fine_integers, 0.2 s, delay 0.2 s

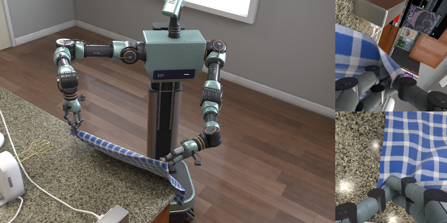R 433 -522 1093, 7 0 -100, 62 78 4, 0, tips 0 -4 145, 12 3 147, -12 8 147. L 740 -152 1121, 34 -92 -19, 40 -4 92, 0, tips 0 6 146, 12 -5 149, -12 2 146. Camera 1742 -362 2061, -81 17 -56, 17 98 6
43320,-52198,109339,10203,29019,319,0,0,-394,14539,1151,253,14660,-1152,752,14743,73992,-15168,112104,16461,6266,-72,0,0,618,14582,1151,-526,14853,-1151,217,14586

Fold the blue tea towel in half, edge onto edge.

44714,-54484,109307,9915,28618,468,15,0,175,14319,1152,-235,14430,-1151,51,14443,74438,-16617,112075,16364,6254,-103,27,0,-683,13953,1152,990,14242,-1152,889,14230
